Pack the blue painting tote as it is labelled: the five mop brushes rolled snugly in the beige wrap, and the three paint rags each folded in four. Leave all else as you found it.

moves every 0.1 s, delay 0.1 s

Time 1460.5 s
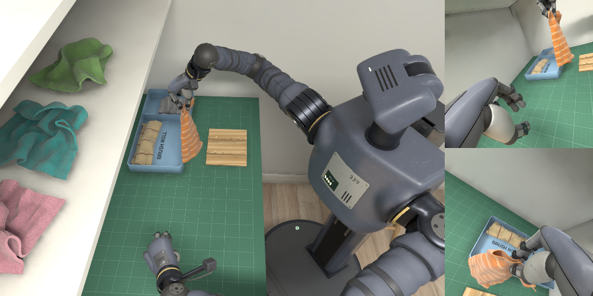C552 R464686447510599498402510520000t515537625i525549625m507550627r490543556l478542551e528679494 L460717336501589546556538426023t515472624i523434626m506434625r490460566l479461559e547678277

hold
R500499500500500500500
hold
hold
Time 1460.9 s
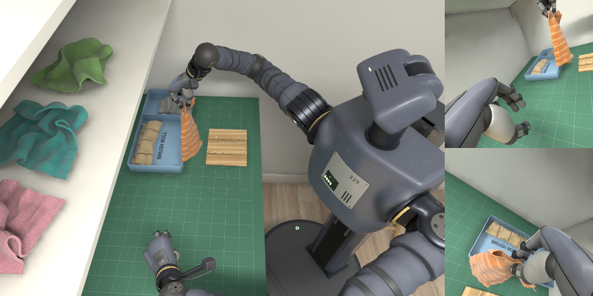C552 R464686448510599498403510520000t515537625i525549625m507550627r490543556l478542551e528680494 L459717337501589546555538426023t515472624i523434626m506434625r490460566l479461559e546678278

hold
hold
hold
hold
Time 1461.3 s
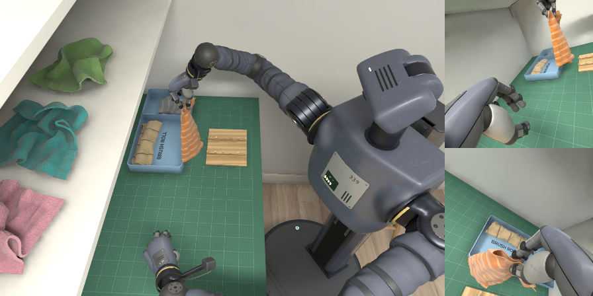C552 R464686448510599498403510520000t515537625i525549625m507550627r490543556l478542551e528680494 L459717337501589546555538426023t515472624i523434626m506434625r490460566l479461559e546678278

hold
hold
hold
hold
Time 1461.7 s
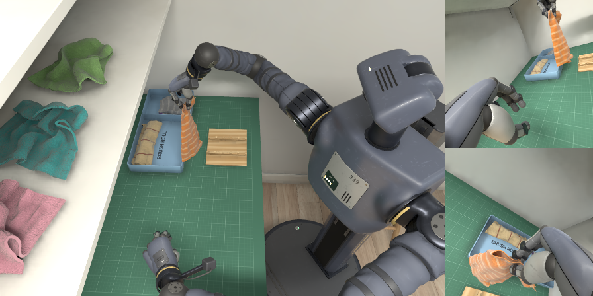C552 R464686448510599498403510520000t515537625i525549625m507550627r490543556l478542551e528680494 L459717337501589546555538426023t515472624i523434626m506434625r490460566l479461559e546678278

hold
hold
hold
R497499508501501503500
R493499517501501506500e511506503
